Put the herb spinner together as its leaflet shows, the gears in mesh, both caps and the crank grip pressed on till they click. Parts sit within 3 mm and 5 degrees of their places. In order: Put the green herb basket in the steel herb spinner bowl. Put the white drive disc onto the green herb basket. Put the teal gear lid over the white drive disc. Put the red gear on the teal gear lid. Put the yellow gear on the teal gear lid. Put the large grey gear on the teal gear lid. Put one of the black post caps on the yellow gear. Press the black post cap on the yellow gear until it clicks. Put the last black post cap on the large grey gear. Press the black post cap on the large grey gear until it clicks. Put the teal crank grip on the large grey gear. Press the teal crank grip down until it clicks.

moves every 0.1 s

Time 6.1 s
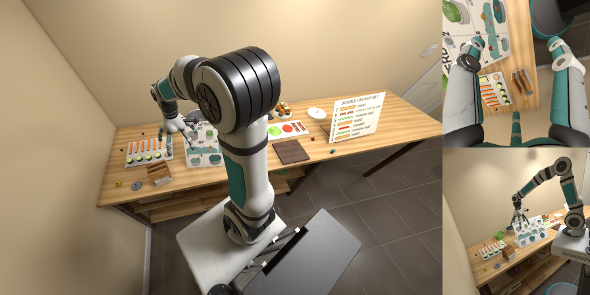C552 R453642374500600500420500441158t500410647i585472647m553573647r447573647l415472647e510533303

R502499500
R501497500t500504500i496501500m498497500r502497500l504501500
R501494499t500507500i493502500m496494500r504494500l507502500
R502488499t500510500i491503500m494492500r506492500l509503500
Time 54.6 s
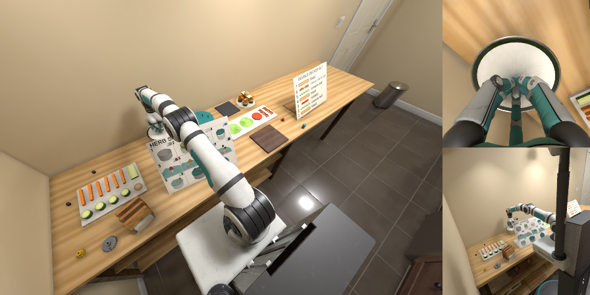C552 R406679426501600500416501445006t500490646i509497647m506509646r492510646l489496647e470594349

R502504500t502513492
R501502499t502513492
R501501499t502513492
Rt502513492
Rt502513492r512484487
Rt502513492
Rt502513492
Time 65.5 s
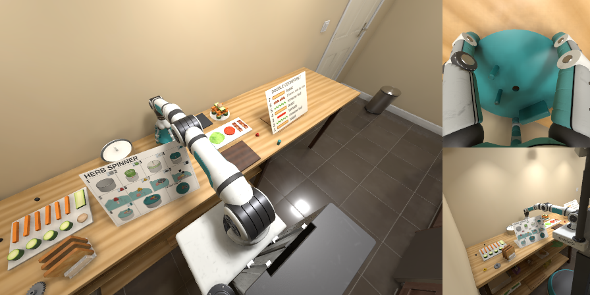C552 R413696434499600501405499468158t500404643i591470643m556577643r444577643l408470642e473605354

R514470482
R518470477
R520470474
R516478479
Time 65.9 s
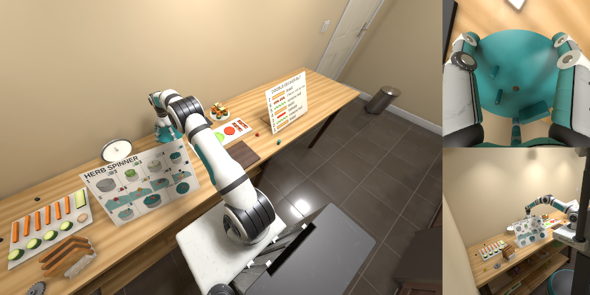C552 R420684425499600502405499468158t500404643i591470643m556577643r444577643l408470642e477581348

R508490490
hold
hold
R501498500
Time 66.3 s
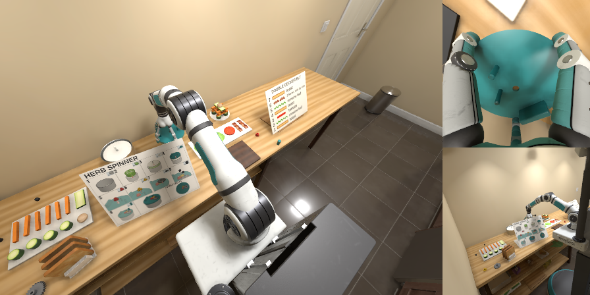C552 R422682423499600501405499468158t500404643i591470643m556577643r444577643l408470642e478577347

hold
hold
R501497500
hold
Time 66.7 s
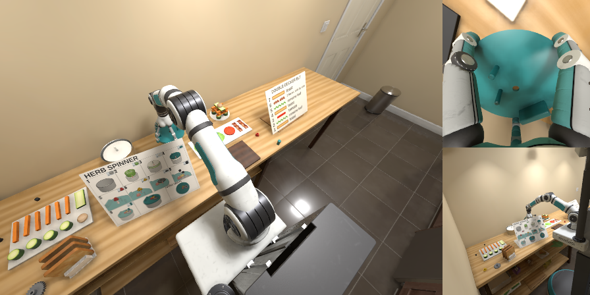C552 R422681423499600501405499468158t500404643i591470643m556577643r444577643l408470642e478577347

hold
hold
R501496499
R501490499e499492500
R501481500e499484501
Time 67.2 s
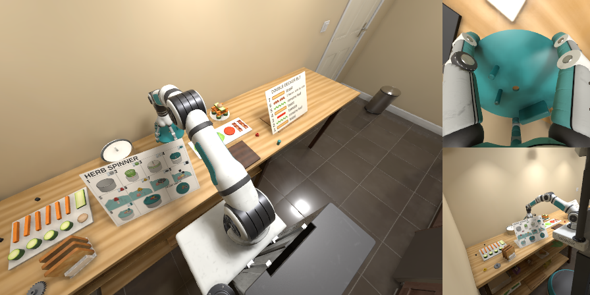C552 R422681423499600501405499468158t500404643i591470643m556577643r444577643l408470642e479577347

R501475500e499479501
R502473499e500478500
R501473499e500479500
R501477500e500481500
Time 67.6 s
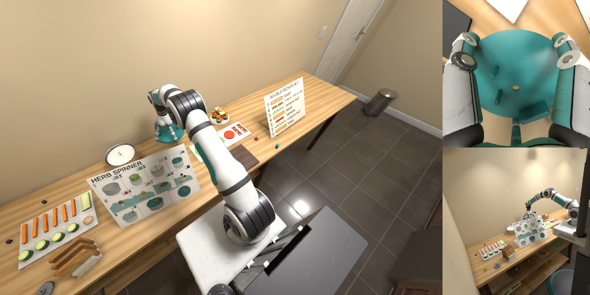C552 R422680423499600501405499468158t500404643i591470643m556577643r444577643l408470642e479576347

R501479500e499482501
R502483500e499483502
R502490499e499490502
R501497499
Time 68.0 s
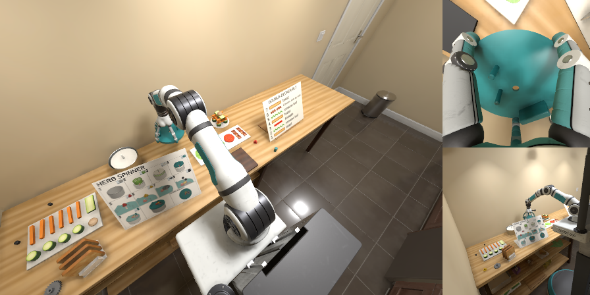C552 R422681423499600501405499468158t500404643i591470643m556577643r444577643l408470642e478577347

Rt500514505i473510509m484479508l524510508
hold
hold
hold
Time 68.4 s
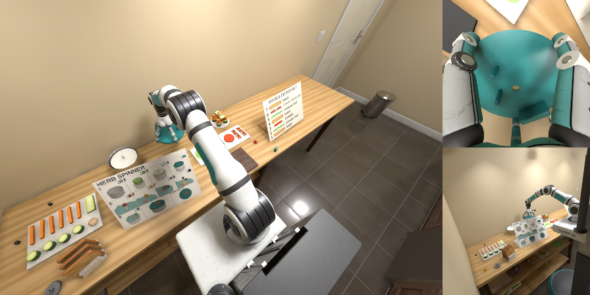C552 R422681423499600501405499468158t500404643i591470643m556577643r443577643l408470642e478577347

B500504500
B500513500
B499524500
B498535500
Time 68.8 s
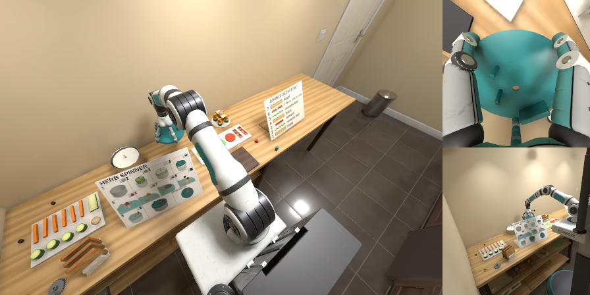C552 R421682422499600501405499468158t500404643i591470643m556577643r443577643l408470642e477577346

B498545500
B498552500
B498556500
B498559500
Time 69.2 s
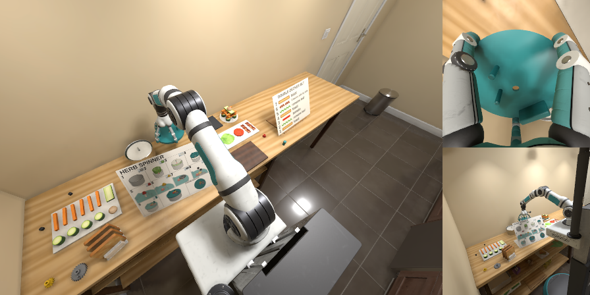C552 R421681423499600501405499468158t500404643i591470643m556577643r443577643l408470642e478577347

B498560501
Rt500513504i473508508r517478508 B498558501
B498554500
B498548500
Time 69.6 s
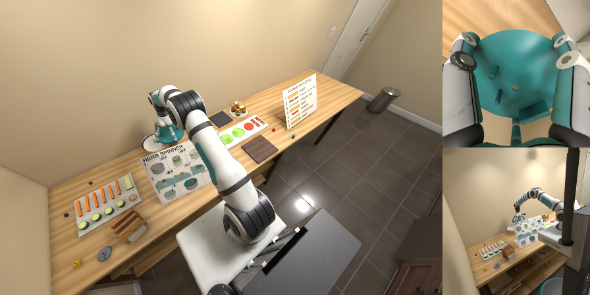C552 R422681423499600501405500468158t500404642i591470643m556577643r444577643l408470642e479577347

B499540500
B499531500
B499520500
B500508500
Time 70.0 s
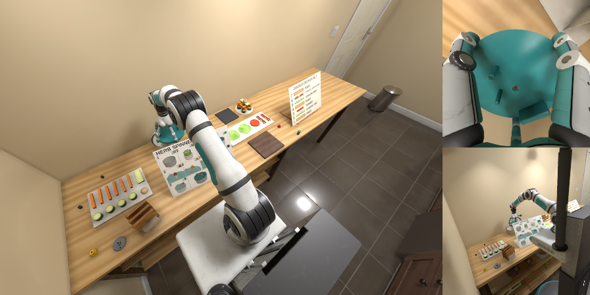C552 R422681423499600501405500468158t500404642i591470643m556577643r444577643l408470642e480577348

hold
hold
hold
hold
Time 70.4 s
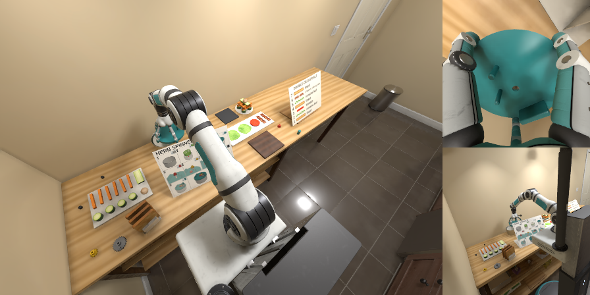C552 R422681423499600501405499468158t500404642i591470643m556577643r444577643l408470642e478577347

hold
hold
hold
R495499502500496500500
